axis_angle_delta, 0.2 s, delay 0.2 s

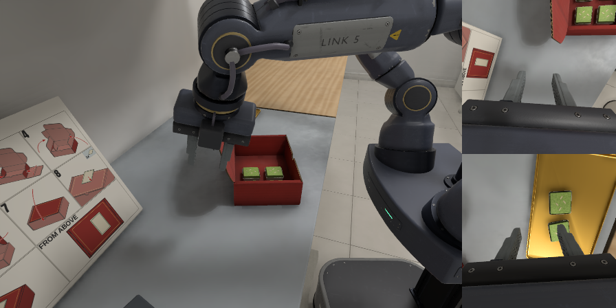R 612 -365 88, 17 -1 -99, -11 -99 -1, 57. L 606 205 203, 19 -30 -94, -98 2 -21, 42. Base. Camera 550 616 468, 4 -85 -53, -100 -3 -2

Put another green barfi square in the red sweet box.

right position: 3.2 -5.1 -1.9; rotation: -0.23 -0.02 -0.97 1.5
left position: 0.0 0.0 0.0; rotation: -0.14 0.97 -0.20 0.1
base: 0.0 0.0 0.0
